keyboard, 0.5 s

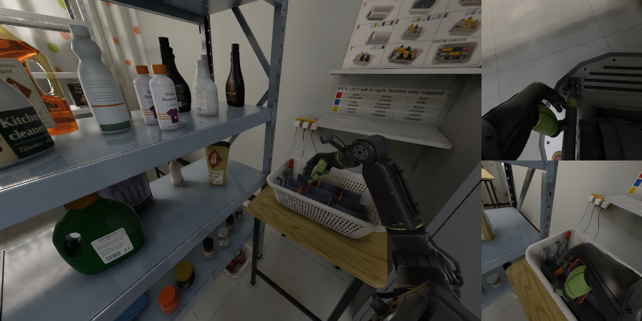R 253 338 498, -40 91 10, 16 -4 99, 31, tips 15 24 124, 24 70 125, 6 70 125, -10 40 66, -21 39 59. L -180 967 -141, 57 82 -4, 73 -52 -44, 17, tips 15 -30 124, 23 -62 125, 6 -63 125, -10 -41 66, -21 -39 60. Base. Head -29 29. Camera 1287, 0 48 88, 100 0 0

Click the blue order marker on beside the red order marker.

R> d17 f49 s101 i1 q10 j2 L> x1
